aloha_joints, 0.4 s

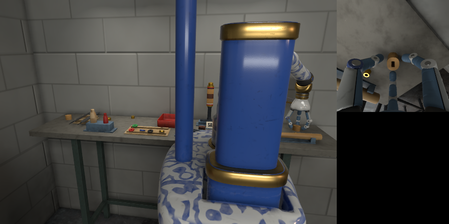R joints 33 67 -11 49 11 64 39, 560 -387 28, 0 -1 -100, 15 -99 1, 48, tips 0 -32 147, 28 16 146, -28 16 147. Torso joints 526. Base. Camera -646 91 431, 94 17 -28, 17 -98 -1
[0.575, 1.168, -0.199, 0.858, 0.194, 1.123, 0.687, 0.34, 0.000, -0.032, 0.147, 0.028, 0.016, 0.146, -0.028, 0.016, 0.147, 0.526, 0.000, 0.000, 0.000]

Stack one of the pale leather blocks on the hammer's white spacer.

[0.574, 1.166, -0.199, 0.862, 0.194, 1.120, 0.687, 0.27, 0.000, -0.027, 0.147, 0.024, 0.014, 0.146, -0.023, 0.013, 0.147, 0.526, 0.000, 0.000, 0.000]
